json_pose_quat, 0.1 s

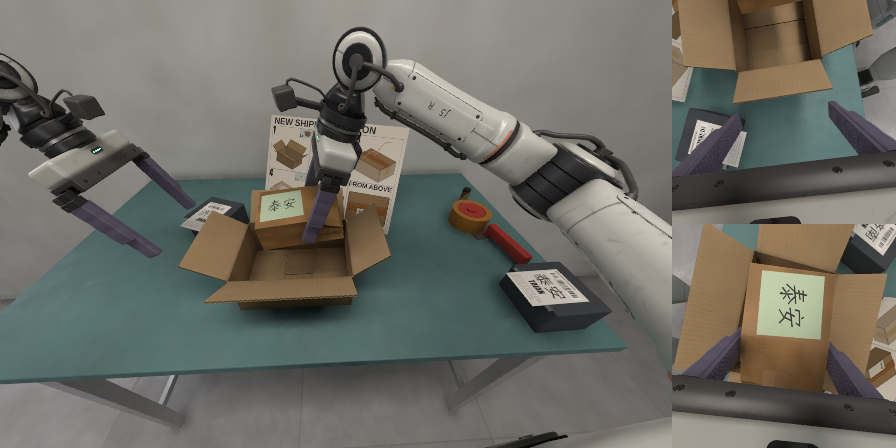R 499 -43 1012, 8 32 -94, 99 -10 5, 104. L 546 220 1000, -7 -40 -91, -98 18 0, 128. Base. Camera 152 -19 1285, 74 -17 -65, -22 -97 0
{"right": {"position": [0.499, -0.043, 1.012], "rotation": [0.092, -0.727, -0.666, -0.139], "gripper": 0.104}, "left": {"position": [0.546, 0.220, 1.000], "rotation": [0.162, 0.626, -0.751, 0.134], "gripper": 0.128}, "base": [0.000, 0.000, 0.000]}

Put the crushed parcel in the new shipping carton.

{"right": {"position": [0.506, -0.013, 1.005], "rotation": [0.110, -0.750, -0.638, -0.139], "gripper": 0.100}}
